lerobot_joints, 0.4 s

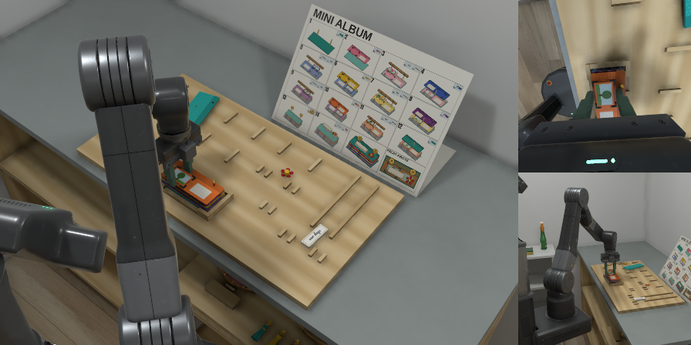R joints -30 34 95 1 51 139, 482 169 70, 0 1 -100, 94 -33 0, 41. Torso joints 415. Camera -380 -340 1145, 63 24 -74, 35 -94 0
{"j1.pos": -29.8, "j2.pos": 34.1, "j3.pos": 94.9, "j4.pos": 0.6, "j5.pos": 50.6, "j6.pos": 138.6, "grip.pos": 37, "t1.pos": 415.1}

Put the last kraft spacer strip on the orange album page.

{"j1.pos": -29.9, "j2.pos": 32.5, "j3.pos": 93.9, "j4.pos": 0.6, "j5.pos": 53.2, "j6.pos": 138.7, "grip.pos": 37, "t1.pos": 415.1}
